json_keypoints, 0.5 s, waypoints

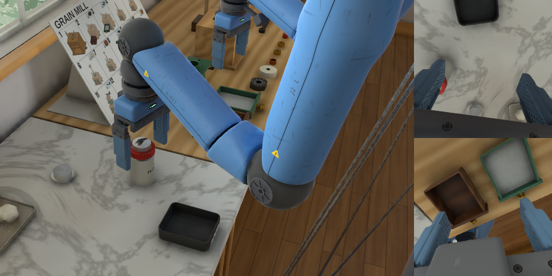R 525 -270 184, 0 0 -100, 0 -100 0, 94. L 428 173 189, 0 0 -100, 0 100 0, 94. Base. Camera -93 748 783, 44 -68 -59, -81 -59 7
{"right": {"points": [525.4, -270.4, 303.7, 525.4, -213.5, 183.7, 525.3, -327.5, 183.8]}, "left": {"points": [427.9, 172.7, 309.3, 427.8, 229.7, 189.3, 427.8, 115.7, 189.3]}, "base": [0.0, 0.0, 0.000]}

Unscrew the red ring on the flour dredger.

{"right": {"points": [524.7, -270.4, 279.8, 524.8, -213.4, 159.7, 524.7, -327.4, 159.8]}, "left": {"points": [427.2, 172.8, 285.3, 427.1, 229.8, 165.3, 427.1, 115.8, 165.3]}, "base": [0.5, 0.1, 0.000]}
